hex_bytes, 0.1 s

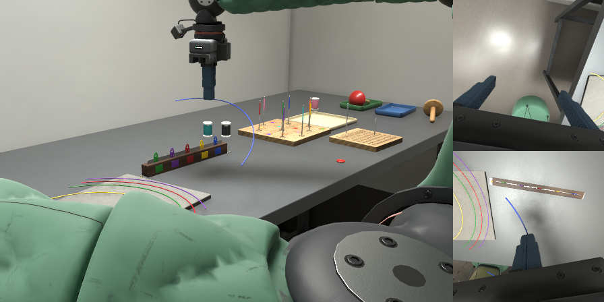R -37 212 1182, 0 100 0, 35 0 94, 0. L -471 229 825, 0 100 0, 72 0 70, 110. Camera 398, 0 28 96, 100 -1 0

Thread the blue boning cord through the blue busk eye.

77A8F7820801801878FED802806801800800800000
